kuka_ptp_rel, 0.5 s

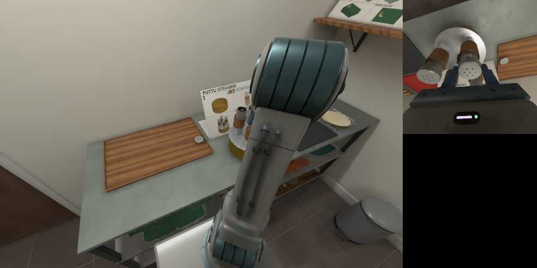R joints 42 11 -7 109 15 49 -49, 411 -328 1086, 27 -3 -96, 13 99 0, 56. Torso joints 530. Base. Head -23 44. Camera -1 118 1545, 66 -28 -70, -39 -92 0

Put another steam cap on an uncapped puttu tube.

PTP_REL {A1 0.05, A2 0.41, A3 0.06, A4 0.58, A5 0.27, A6 -0.96, A7 -0.35}
GRIP(46.0)
